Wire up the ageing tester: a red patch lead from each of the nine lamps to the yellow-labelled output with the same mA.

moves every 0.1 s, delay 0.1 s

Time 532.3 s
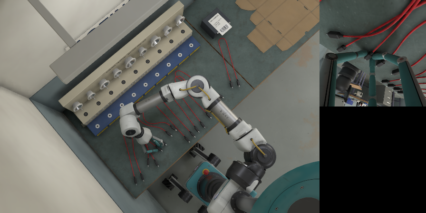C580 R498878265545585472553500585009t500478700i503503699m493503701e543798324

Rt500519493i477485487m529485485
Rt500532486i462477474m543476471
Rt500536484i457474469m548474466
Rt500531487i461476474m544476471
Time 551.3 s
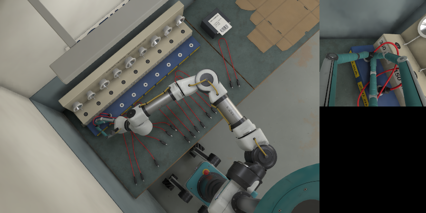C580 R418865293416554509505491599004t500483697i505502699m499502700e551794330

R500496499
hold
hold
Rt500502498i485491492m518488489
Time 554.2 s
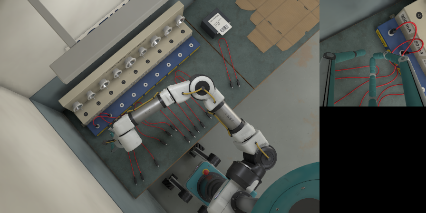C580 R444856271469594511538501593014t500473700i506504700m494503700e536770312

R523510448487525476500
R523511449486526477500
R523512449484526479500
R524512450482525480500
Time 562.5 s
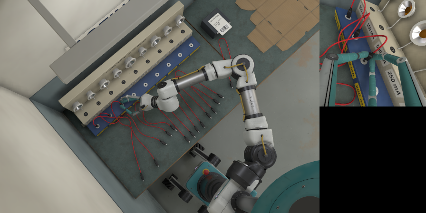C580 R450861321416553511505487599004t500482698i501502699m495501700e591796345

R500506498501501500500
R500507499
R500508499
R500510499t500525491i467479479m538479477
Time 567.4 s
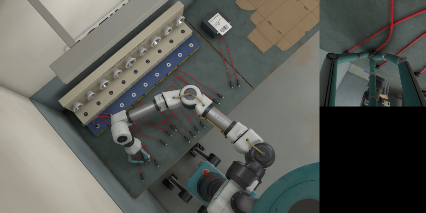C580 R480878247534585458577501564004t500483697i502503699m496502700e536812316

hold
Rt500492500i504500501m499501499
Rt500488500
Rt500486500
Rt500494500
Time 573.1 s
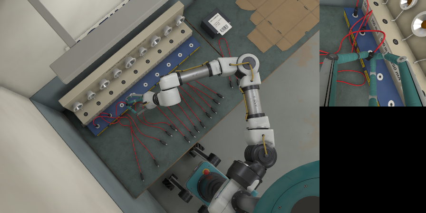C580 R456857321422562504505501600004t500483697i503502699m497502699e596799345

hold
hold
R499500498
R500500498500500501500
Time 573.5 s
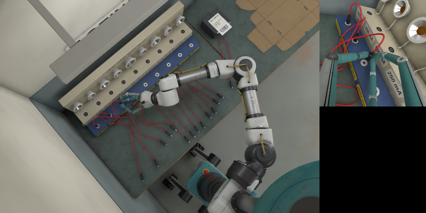C580 R450858321415553504505500600004t500483697i503502699m497502699e595803345

R500500498
hold
hold
R500502498501500499500
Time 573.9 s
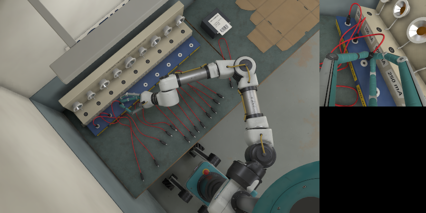C580 R450858321415552504505500600004t500483697i503502699m497502699e595803345

R500505498503500498500
R500508498504500497500e495497500
R501508498504500497500
R501507498
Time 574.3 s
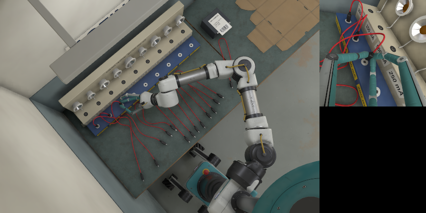C580 R450861321416554505504497600004t500483697i503502699m497502699e594803345

R500505498
R500505498
R500505498
hold
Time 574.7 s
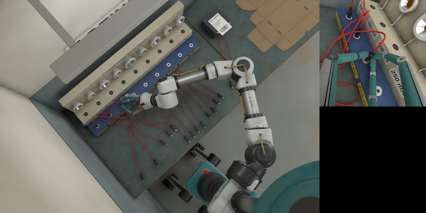C580 R450863321417555506504496600004t500483697i504502699m497502699e593804345

hold
hold
R500502499
hold
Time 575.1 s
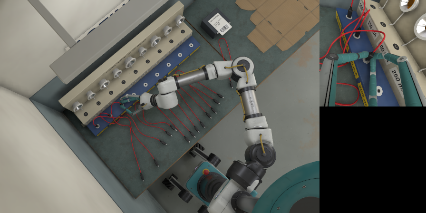C580 R450863321417555506505496600004t500483697i504502699m497502699e593804345

R500503499
hold
R501503499
hold
hold
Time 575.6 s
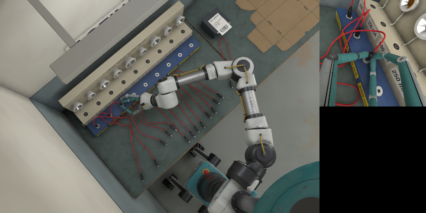C580 R450863321417555506504496600004t500483697i504502699m498502699e593804345

hold
R500503499
R500505499
R500508499
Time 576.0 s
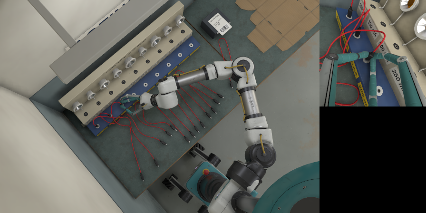C580 R450863321416555506504496600004t500483697i504502699m498502699e593804345

R500510500
R501512501
R501511501
Rm544474469
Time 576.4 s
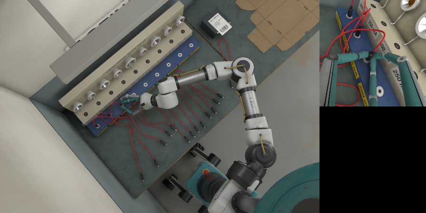C580 R450864321416554505504496600004t500483697i505502699m499502699e593805345

hold
R500509501500501498500
hold
hold
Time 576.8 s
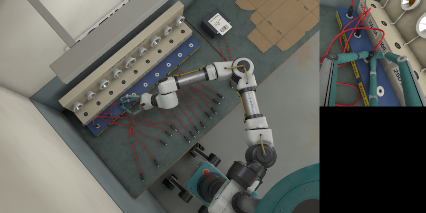C580 R450865321416554505504497600004t500483697i506501699m500502699e593805345

R501509502500500499500
R502509502499500500500t500542480i444470457m551468458
R503509503t500544478i442469454m553467455
R503509503499501500500m553467454
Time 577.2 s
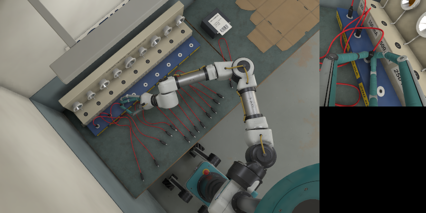C580 R450865321416553504504498600004t500483697i506501699m500502698e594806345

R502510503t500544478i441469453
R502511503
R501511503i441468453
Rt500543479
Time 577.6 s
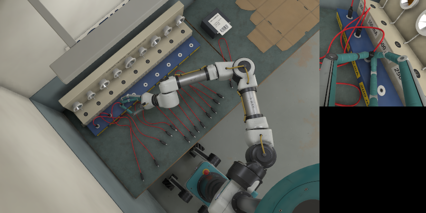C580 R451865321415552504504499600005t500484696i507501699m501503698e595806345

hold
hold
R500512504
R500514504
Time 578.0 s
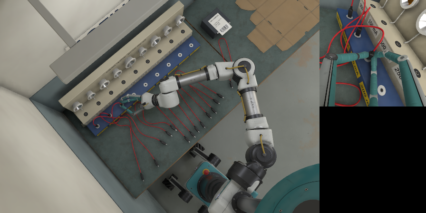C580 R451865321415552504504499600006t500484696i508501699m502502698e595807345

R500514504500501498500t500544479m551467455
hold
R499506505t500543480m543468460
Rt500542480i430474451m540469461
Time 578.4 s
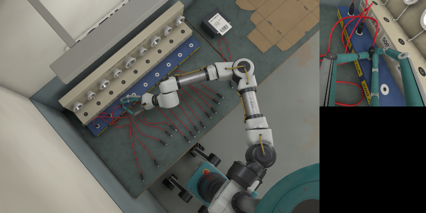C580 R451868321415553503504501600018t500484695i516496700m513500694e595807345

Ri429477451
Ri428478451m538470462
hold
Rt500543479i430475451
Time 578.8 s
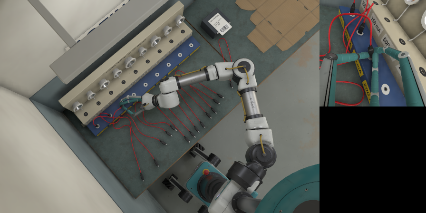C580 R451868320415553503504501600019t500485695i517495700m515499694e595807345

hold
hold
Rt500541480m532474467
Rt500505500i476507494m501489499
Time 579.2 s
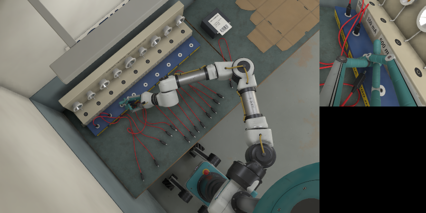C580 R451869322416554504505500600062t500521678i474467669m547483667e594807345

Rt500502504i485509503m493494508
Rt500504501i483508500m496493503
Rt500508497i480507493m499491496
Rt500508497i479506491m500490495
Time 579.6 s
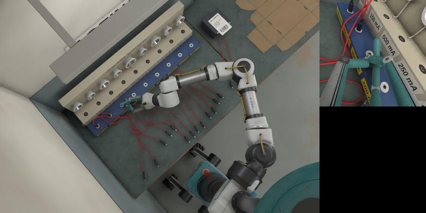C580 R452869322416554504504500600060t500521682i475468676m545484673e595807345

Rt500508497
Rt500504500i484509497m495493502
Rt500498503i491512503m488497507
Rt500491507i498517509m482501512
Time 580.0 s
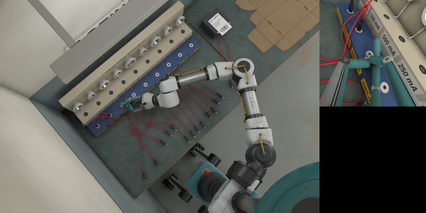C580 R452869322416554504504500600059t500521683i476468676m544485674e595807345

Rt500484510i506522514m475505516
Rt500477512i514527518m467509519
Rt500471514i522532521m461513521
Rt500472512i522532520m462512519
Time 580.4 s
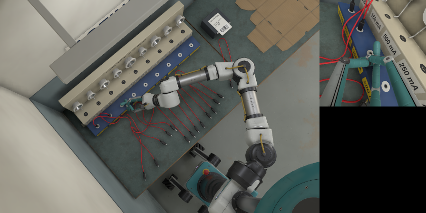C580 R452870321416555503504500600046t500516688i479468680m533492683e595807345

Rt500477510i518531518m471506514
R494496502t500489505i504524510m487497505
R494493500t500504497i488515499m503487493
R495490498t500507496i484512496m506486491
R497488496t500512492i478508490m510483487
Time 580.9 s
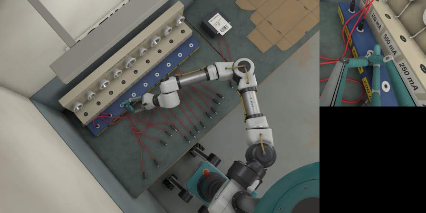C580 R452869321416555504504500600048t500517686i478468679m535491680e595807345

R499485496t500513492i477506489m510483488
R500483497t500505498i484509494m498489499
R500479497t500497503i490510499m488495508e502487501
R500476498t500491506i497514504m482499512
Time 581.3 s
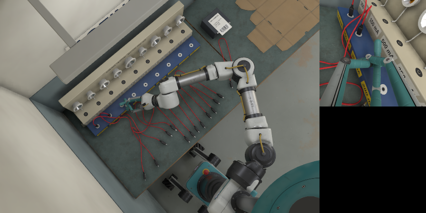C580 R451864321416554504505500600056t500521684i477471680m542487675e595805345

R501478498t500487507i501517507m478501513
R501482498t500481510i508521511m472505516
Rt500478511i512523512m469506517
R500493498t500481509i509522510m473504513
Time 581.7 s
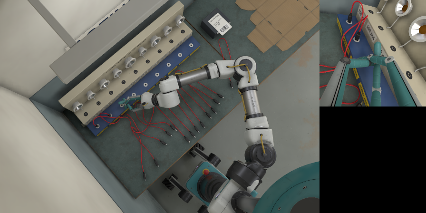C580 R451858321416554505505499600036t500514690i486475688m531494685e595802345

R500497498t500484506i505519506m478502509
Rt500486505i502518504m481502507
Rt500485505i503518505m480502508
Rt500489504i499516503m484500506
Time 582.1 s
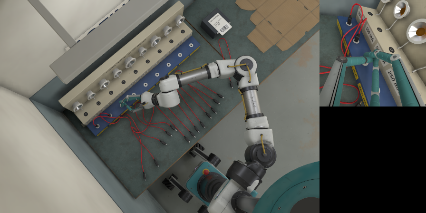C580 R451857321416554505505500600012t500503695i499484695m517499692e595801345

Rt500495502i499516501m488498502
Rt500479504i509521503m478504505
Ri510522503
Rt500478505i512523505m476505507
Rt500476505i513526506m475506507
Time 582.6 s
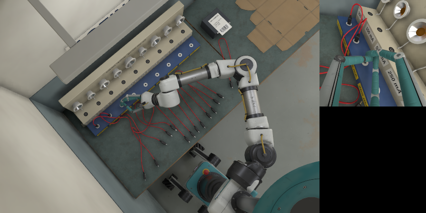C580 R451857320416554505505500600004t500492696i510493696m504503695e595801345

Rt500486501i511511502m481509503
hold
hold
hold
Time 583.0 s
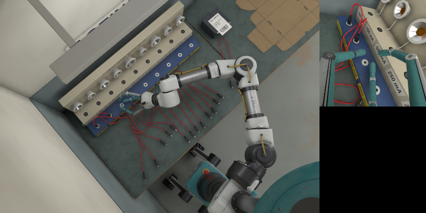C580 R451857320416554505505500600038t500471699i521512700m479512700e595801345

hold
Rt500502500i486492500m514492500
Ri484491500m516491500
Rt500502500
Rm505497499
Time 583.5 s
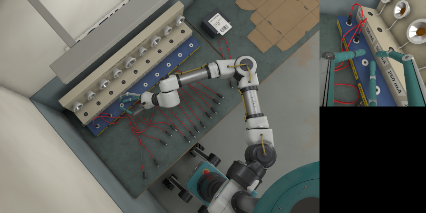C580 R451857320416554504505500600018t500473699i508505700m492505700e595801345

hold
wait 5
R501499499499501500500
R501499499497502500500
R502499498494504499500
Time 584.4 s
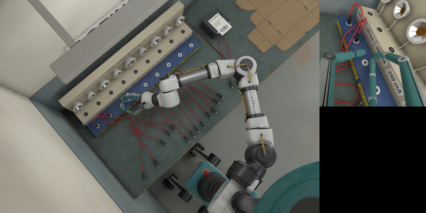C580 R452857321416554505506501600014t500473699i506503700m494503700e596802345

R503499498491507499500e501499500
R504499498488509498500
R506500498486511498500e502498500
R507500498483513498500e502499500
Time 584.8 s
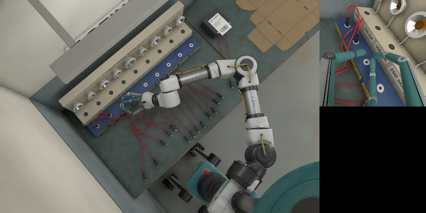C580 R453857320417556505515513598014t500473699i506503700m494503700e596801345

R508500498480515498500e502499500
R508500498477518498500e502499500
R509500498475520497500e502500500
R510500498474522497500e505499501
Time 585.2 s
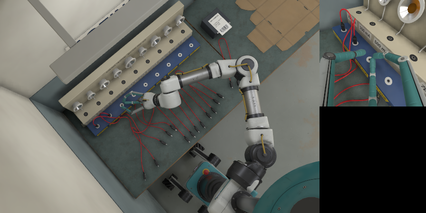C580 R455858320419559507533535587014t500473699i506503700m494503700e596801345

R512500498472524497500e503499500
R513500498470526497500e506498501
R513500498469528497500e505498501
R514500498468529498500e505499500
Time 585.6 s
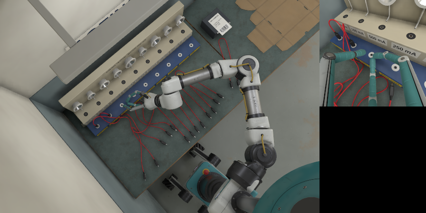C580 R460859320423564509556559559014t500473699i506503700m494503700e598800345

R514500497468531498500e506499501
R515500497467532498500e504499500
R516500497467534498500e506499501
R517500497467535498500e504499500
